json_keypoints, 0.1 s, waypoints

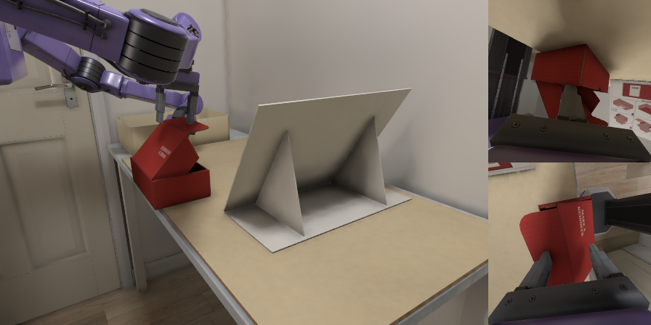R 439 -25 963, -17 0 -99, -98 -3 17, 71. L 462 107 860, -54 -70 -46, 79 -62 0, 0. Base. Camera 203 -833 1112, 45 84 -31, 88 -48 -2
{"right": {"points": [459.4, -25.2, 1081.3, 483.3, -23.9, 955.3, 394.2, -27.0, 970.9]}, "left": {"points": [527.2, 190.5, 916.0, 469.7, 100.4, 860.5, 454.0, 112.8, 860.4]}, "base": [0.0, 0.0, 0.000]}

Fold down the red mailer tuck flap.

{"right": {"points": [487.7, -25.0, 1044.2, 482.4, -25.2, 916.1, 399.1, -27.9, 951.6]}, "left": {"points": [526.8, 188.4, 912.7, 468.2, 99.8, 856.0, 452.6, 112.3, 856.0]}, "base": [-0.5, 0.0, 0.000]}
